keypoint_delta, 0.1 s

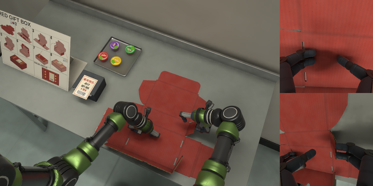R 200 1070 388, -24 96 11, 88 27 -38, 44, tips 0 -33 130, 12 28 128, -12 28 128. L -6 1143 376, 3 100 6, 91 -1 -41, 48, tips 0 33 130, 12 -32 130, -12 -33 131. Base. Camera 1147, -2 89 45, 100 2 0

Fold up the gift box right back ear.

R463516515495499501503502497t500500499i500499502m500499501 L497509498509501496492501504t500504503i500500500m500491505 B500500500
